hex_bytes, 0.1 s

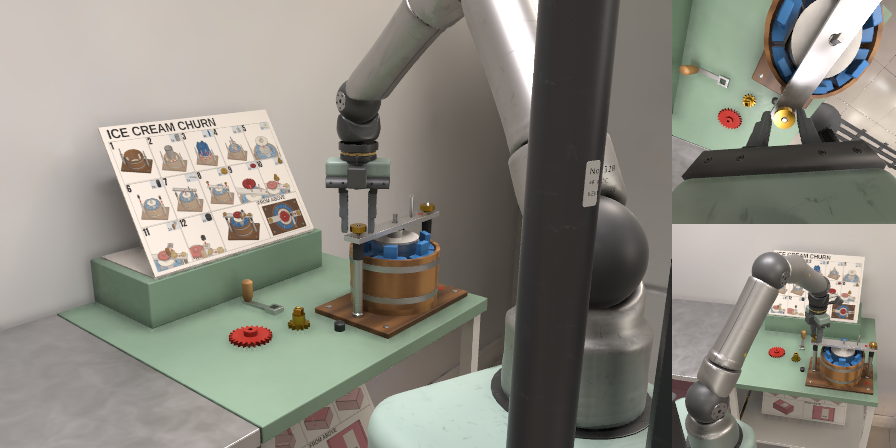R 38 324 1141, 0 100 0, 99 0 -10, 36. Base. Camera 512, 0 27 96, 100 1 0

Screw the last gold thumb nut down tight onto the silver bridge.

8018017FA80580355AAC1800800800
